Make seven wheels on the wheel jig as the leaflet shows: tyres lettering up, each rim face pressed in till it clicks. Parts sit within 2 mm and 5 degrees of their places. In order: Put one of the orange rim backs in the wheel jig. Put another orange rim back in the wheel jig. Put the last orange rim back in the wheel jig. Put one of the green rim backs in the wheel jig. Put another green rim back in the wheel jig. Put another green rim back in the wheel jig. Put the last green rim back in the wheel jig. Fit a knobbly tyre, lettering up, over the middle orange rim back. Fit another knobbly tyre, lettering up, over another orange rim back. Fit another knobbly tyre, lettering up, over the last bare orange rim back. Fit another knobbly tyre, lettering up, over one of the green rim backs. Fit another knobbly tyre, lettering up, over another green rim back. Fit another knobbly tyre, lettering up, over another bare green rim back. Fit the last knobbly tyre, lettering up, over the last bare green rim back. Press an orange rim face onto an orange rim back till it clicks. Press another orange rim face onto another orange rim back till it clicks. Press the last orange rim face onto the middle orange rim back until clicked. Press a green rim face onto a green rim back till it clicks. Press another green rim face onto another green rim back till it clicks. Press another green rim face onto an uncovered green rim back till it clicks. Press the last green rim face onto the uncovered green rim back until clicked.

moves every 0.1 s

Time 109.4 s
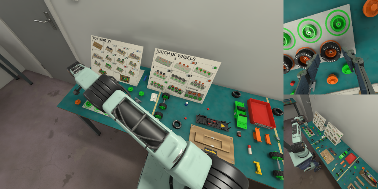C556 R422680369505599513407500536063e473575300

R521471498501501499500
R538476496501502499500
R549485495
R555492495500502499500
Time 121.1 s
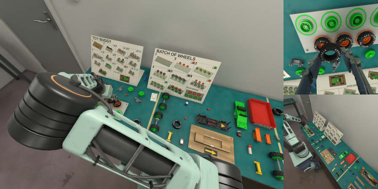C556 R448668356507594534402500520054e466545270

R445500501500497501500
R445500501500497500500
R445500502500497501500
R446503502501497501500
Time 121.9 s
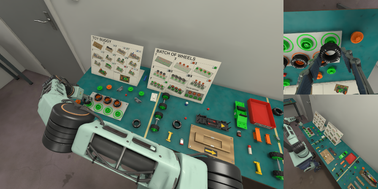C556 R407674357505594534401501512054e458573274

R496516501500498501500
R500507501
R500502500
hold
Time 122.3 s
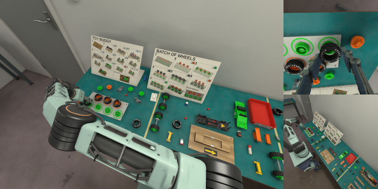C556 R406679357503594534401500511054e458576275

hold
R502500500
R503502499
R501505499
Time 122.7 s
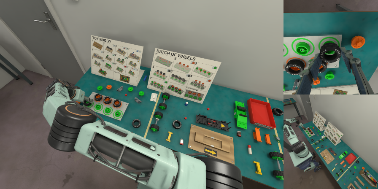C556 R406679357504594534401500511054e457575275

R500507499
R500509500
R500508500
R500505500
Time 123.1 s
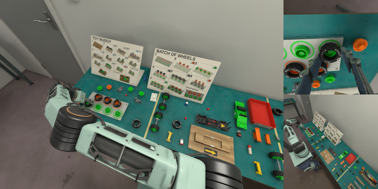C556 R406683357504594534401500511054e457578275

R500502500
hold
hold
R500500500500500500510
R500500500500500500508
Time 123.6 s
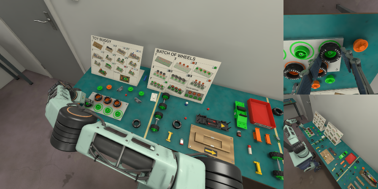C556 R406683357504594534401500511055e457578275

hold
hold
R500497500
R500490500e499495497
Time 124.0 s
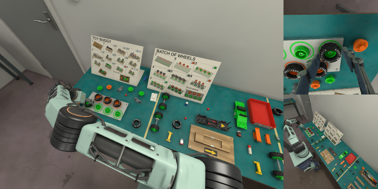C556 R406683357504594534401500511062e457577275

R504482498499501500500e500486496
R510475496497502501500e502476495
R522478491496503501500e505465492
R537487484495503501500e508458489
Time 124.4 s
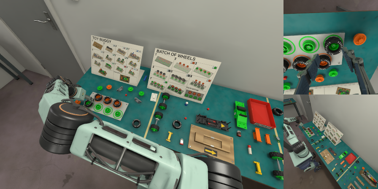C556 R411674355503595531401499514062e458567272

R546495479495503501500
R550499478495504500500
R550500479495504500500
R549500479495504500500
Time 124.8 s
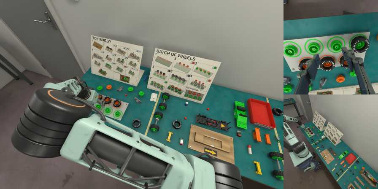C556 R432673345503597524402498518062e464549269

R550500479494504500500
R550501479494503500500
R549501479495503501500
R549500479495504501500
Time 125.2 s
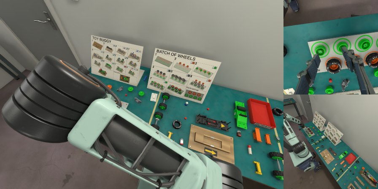C556 R454673336502598517403498523062e473536271

R549500479494504500500
R549500480494504500500
R549501480495504501500e525482513
R549501479495504501500e527484515
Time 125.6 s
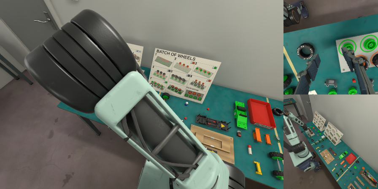C556 R475673327501600510404498529062e485527277

R544506481494504500500
R535513486494503500500
R521517491495503501500
R510516495496503501500
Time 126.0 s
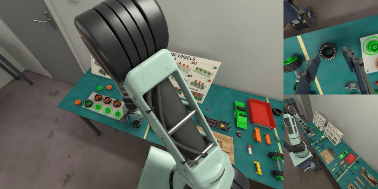C556 R491677320500600502406499534062e495525287

R503511498497502500500
hold
hold
hold
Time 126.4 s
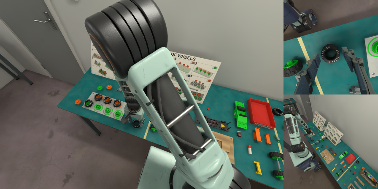C556 R491680319500600500407500536062e495527290

hold
R502503502500500500503
R504505504
R504506503
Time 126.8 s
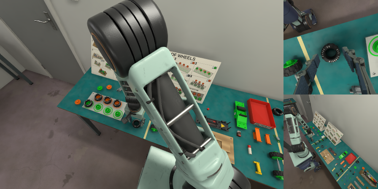C556 R492681320500600500407500536065e495528292

R502506501501500500500
R500511500
R500515500
R500511501
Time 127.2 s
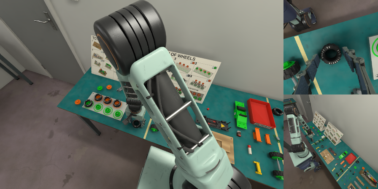C556 R493686321500600500407500536065e495531296

hold
hold
R500499499500500500480
R500500500
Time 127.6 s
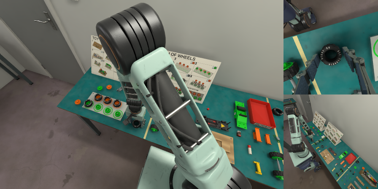C556 R493687321500600500407500536065e496532296

R500500500
hold
hold
hold
